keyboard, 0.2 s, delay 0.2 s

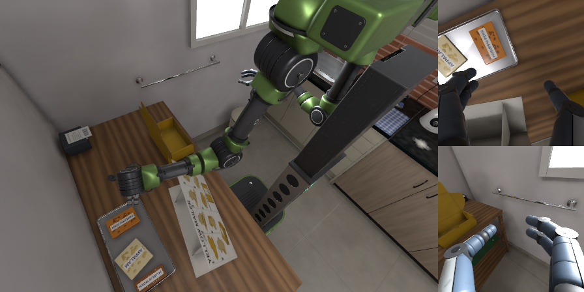R 213 708 994, -90 31 29, 31 0 95, 50, tips 0 -34 145, 12 33 147, -12 33 146. L -266 814 334, -20 98 -1, -15 -2 99, 113, tips 0 66 146, 12 -65 147, -12 -64 147. Base. Camera 1834, 9 81 58, 99 -11 0

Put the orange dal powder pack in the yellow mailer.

L> a13 f32 s18 q5 l3
